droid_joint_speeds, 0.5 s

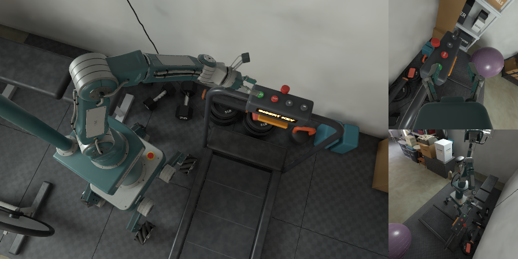R joints 33 13 113 77 -32 93, 454 -401 1099, 35 -84 -41, -75 -51 42, 52. Base. Camera -36 -465 2000, 26 17 -95, 53 -85 -1

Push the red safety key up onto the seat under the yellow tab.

[-0.28, 0.67, -0.66, 0.12, -0.89, 0.17, 0.25, 0.000, 0.000, 0.000]
